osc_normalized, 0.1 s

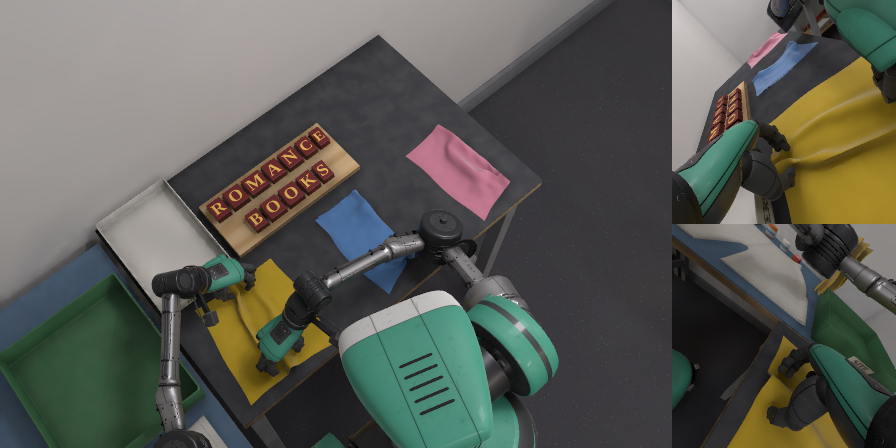R 409 127 15, -1 1 -100, 1 100 1, 51, tips 14 12 124, 24 78 126, 6 77 125, -10 40 66, -21 39 59. L 602 116 14, 0 -1 -100, 1 100 -1, 30, tips 16 -32 121, 23 -73 124, 6 -82 124, -10 -40 62, -21 -39 56. Base. Camera -12 260 1520, 36 -25 -90, -63 -77 -4

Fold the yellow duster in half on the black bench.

[0.000, 0.000, 0.000, 0.000, 0.000, 0.000, 0.28, 0.005, 0.006, 0.000, 0.000, 0.000, 0.000, 0.000, 0.000, 0.000, 0.000, 0.000, 0.000, 0.000, 0.000, 0.000, 0.000, 0.000, 0.000, 0.000, 0.000, 0.000, 0.70, 0.000, -0.007, 0.001, 0.000, 0.006, -0.001, 0.000, 0.009, -0.001, 0.000, 0.001, -0.010, -0.003, 0.000, -0.009, 0.000, 0.000, 0.000]
